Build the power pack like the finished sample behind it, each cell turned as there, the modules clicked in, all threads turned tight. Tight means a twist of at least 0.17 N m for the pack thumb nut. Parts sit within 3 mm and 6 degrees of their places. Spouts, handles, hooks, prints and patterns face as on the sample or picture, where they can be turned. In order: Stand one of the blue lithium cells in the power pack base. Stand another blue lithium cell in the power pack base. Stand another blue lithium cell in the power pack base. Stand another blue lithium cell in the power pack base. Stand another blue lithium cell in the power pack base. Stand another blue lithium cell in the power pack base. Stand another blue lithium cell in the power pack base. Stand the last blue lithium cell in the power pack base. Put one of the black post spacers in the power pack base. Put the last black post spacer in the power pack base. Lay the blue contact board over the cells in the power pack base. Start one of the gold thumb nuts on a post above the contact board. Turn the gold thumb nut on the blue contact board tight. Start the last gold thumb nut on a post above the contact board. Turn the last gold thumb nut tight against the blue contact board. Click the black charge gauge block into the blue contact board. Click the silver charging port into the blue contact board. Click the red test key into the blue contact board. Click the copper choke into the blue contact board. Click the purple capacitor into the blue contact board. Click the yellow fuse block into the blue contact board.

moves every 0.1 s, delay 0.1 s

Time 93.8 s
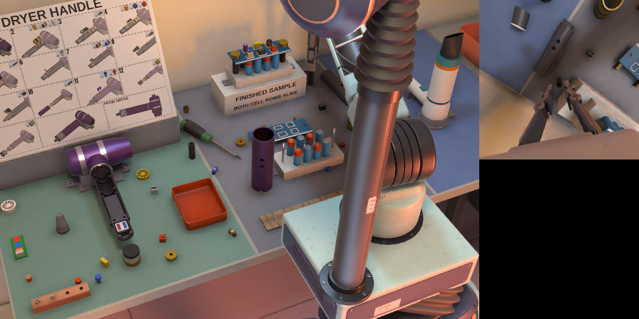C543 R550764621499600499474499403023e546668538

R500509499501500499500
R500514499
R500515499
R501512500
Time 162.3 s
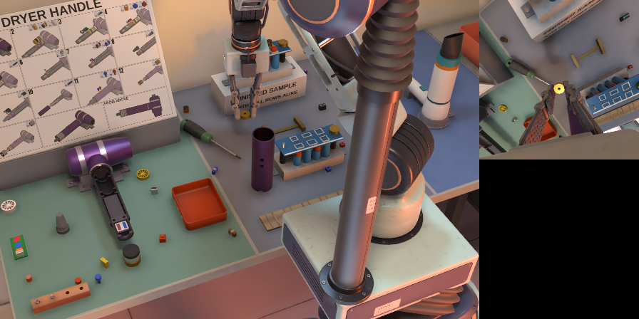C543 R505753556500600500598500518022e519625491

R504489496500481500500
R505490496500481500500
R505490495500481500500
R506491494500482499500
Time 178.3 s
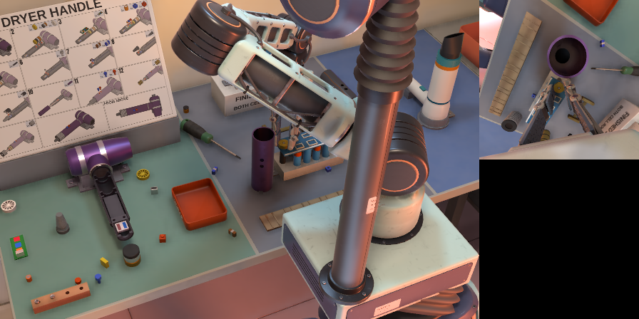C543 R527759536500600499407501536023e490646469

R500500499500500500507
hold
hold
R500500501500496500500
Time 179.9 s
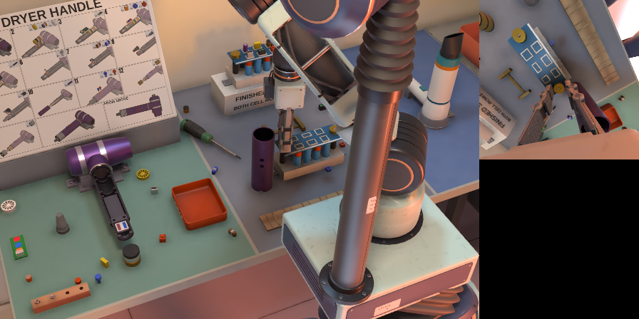C543 R527758536500600499516499401030e508628476

R500500500500445501500e520487508
R500500500500445500500
R500500500500445500500
R500499500500445500500
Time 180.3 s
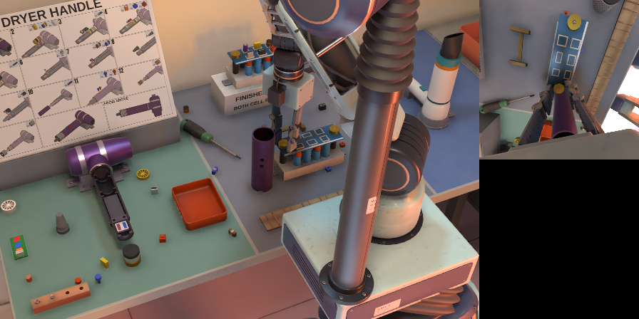C543 R527759536500600499584499445030e516622480

R500499500500445501500e518491508
R500500500500446501500
R500501500500447500500
R500500500501447500500
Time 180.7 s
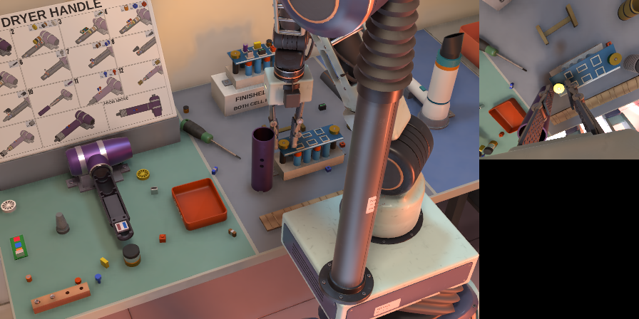C543 R527758536500600498597501526030e525618484

R500500500501446500500
R500500500500444500500
R500500500500446500500e514497506
R500500500500446500500
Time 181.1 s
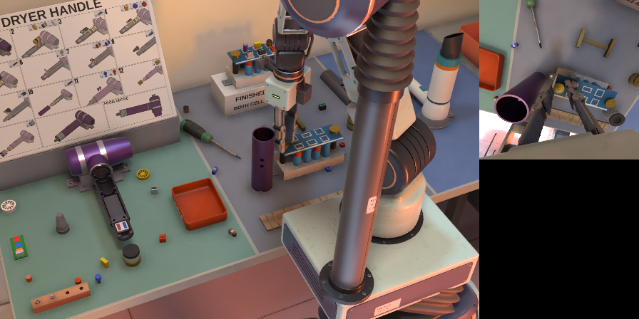C543 R527759536500600499546501589030e533616487

R500500499500446500500
R500500500500446500500
R500500500500445500500
R500500500500448501500e512499506
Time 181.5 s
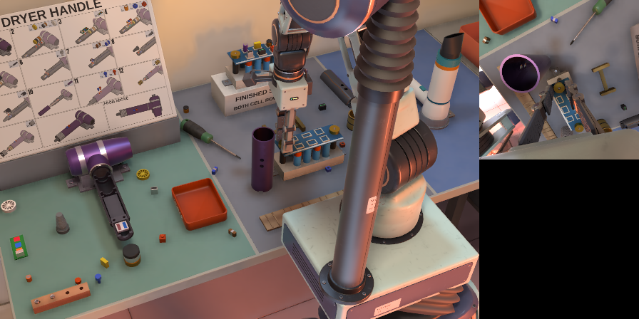C543 R527759536500600499466501594030e539615490

R500500501500458501500
R500500500500469500500
R500500500500484500500
R500500500500494500500
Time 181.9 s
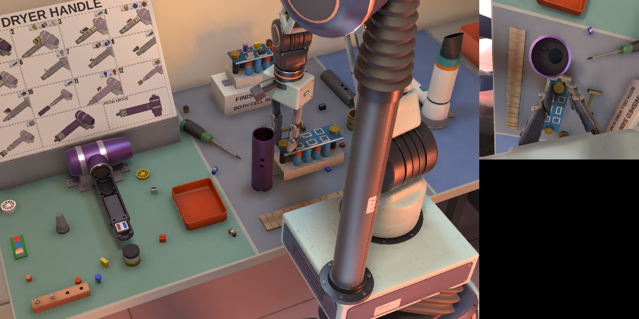C543 R527758536500600499421501561030e544614492

hold
hold
R500500500500501500470
hold
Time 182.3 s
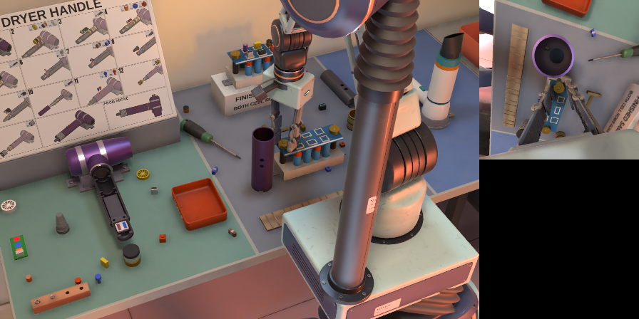C543 R527758536500600499419501559030e544614492

hold
hold
hold
hold
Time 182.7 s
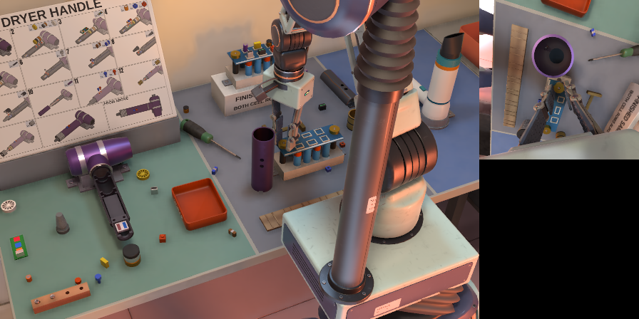C543 R527758536500600499419501559023e544614492

R500500500500504500500
R500500500500523500500
R500500500500544500500
R500500500500553500500
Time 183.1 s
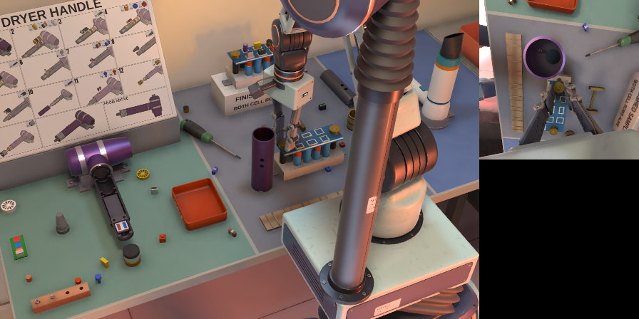C543 R527758536500600499436501577022e543614492

R500500500499554500500
R500500500499554500500e483503493
R500500500499554500500
R500500500499554499500
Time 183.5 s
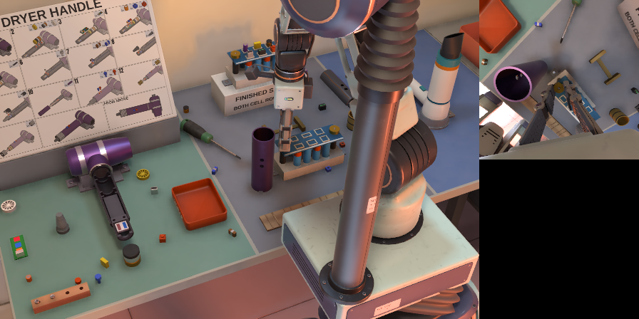C543 R527759536499600499513501599022e537615489

R500500500499554499500
R500500501499555500500
R500500501499556500500
R500500501499555500500e480507493
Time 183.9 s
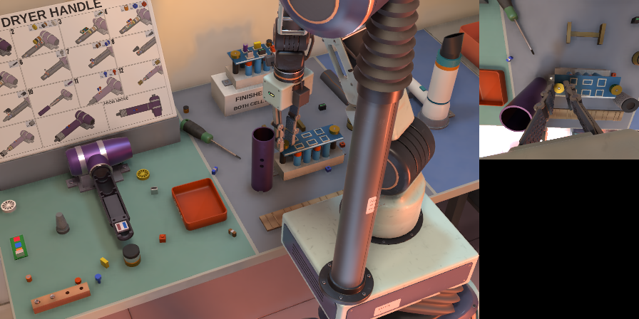C543 R527759536500600499582501558022e530616486

R500500501499555500500
R500500501500554500500
R501500501500554500500
R501500501500555500500e480510492
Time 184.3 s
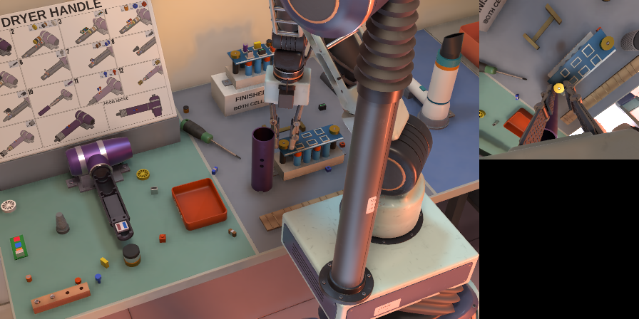C543 R527759536500600499598500479022e522619482

R501500501500555500500
R501500501500555500500
R501500501500556500500e478513491
R501500501500555499500
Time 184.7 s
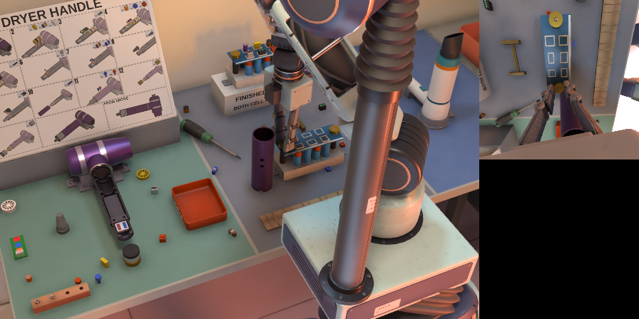C543 R527759536499600499550499413022e514624479

R501500500500555499500
R501500500500555499500
R501500500499554499500e479518492
R501500500499554500500
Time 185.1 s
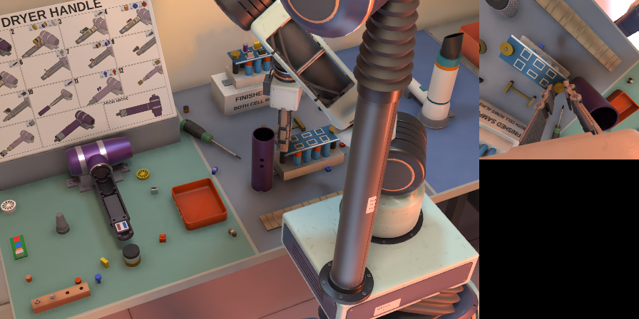C543 R527759536499600499469499405022e505630475

R501500500499555500500e480520493
R501500500499554500500
R501500500499555500500
R501500500499556500500
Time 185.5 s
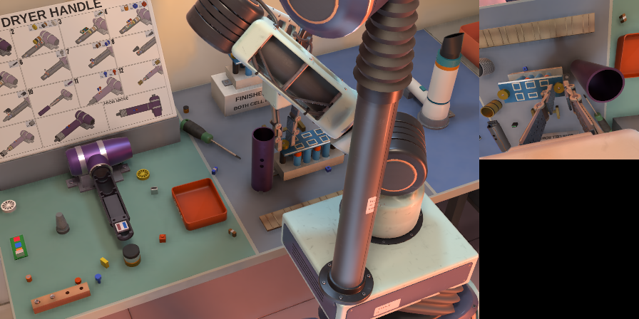C543 R527759536500600499409499458022e497638472

R501500500499552500500e486519496
R501500500499544500500
R501500500499532500500
R500500500499517500500
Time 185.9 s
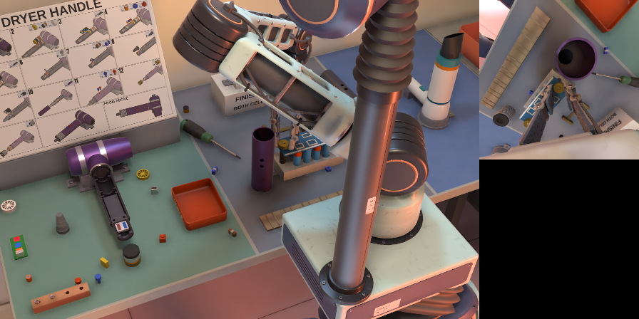C543 R527759536500600499404500528022e491645470

hold
hold
R500500500500500500510
R500500500500500500507
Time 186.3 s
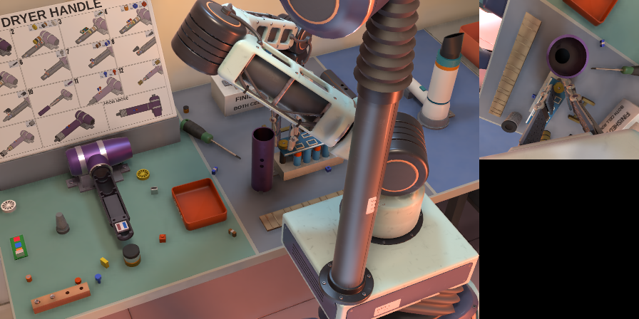C543 R527759536500600499407500537023e490646470

hold
hold
R500500499500496500500
R500500499500477500500
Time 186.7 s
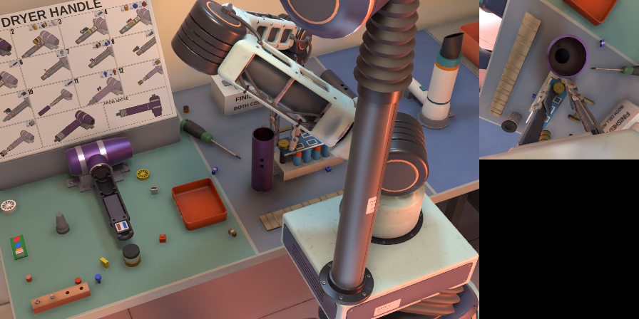C543 R527759536500600499407500537030e490646469

R500500500500456500500e509487504
R501500501500447500500
R500500500500446500500e513484506
R500499500500446500500
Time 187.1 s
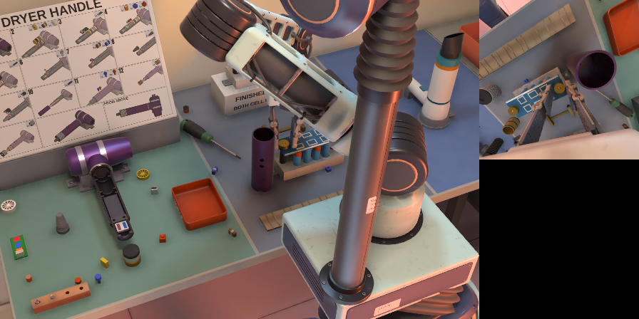C543 R528759536500600499404500474030e494641471

R500500500500445500500
R500500500500446501500e516483507
R500500500500444501500
R500500500500445500500
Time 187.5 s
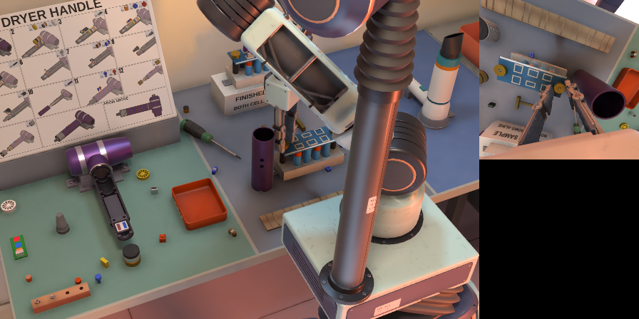C543 R527759536500600498454498411030e501634474

R500499500501445500500
R500499500501445500500e520485507
R500500500500445500500
R500500500500444500500
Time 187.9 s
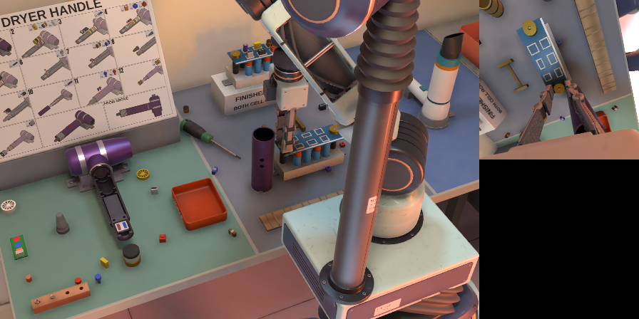C543 R527759536500600499535499407030e509626477

R500500500500446500500e519489508
R500500499500446500500
R500500500500446500500
R501499500500445500500e519492508
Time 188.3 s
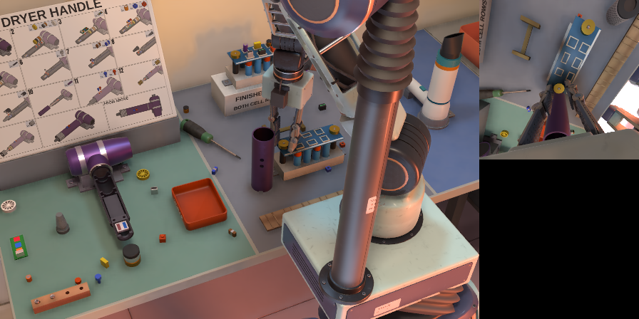C543 R527759536500600499593500463030e518621481

R500500500500445500500
R500500500500446500500
R500500501500446500500
R500500500500446500500e515495507
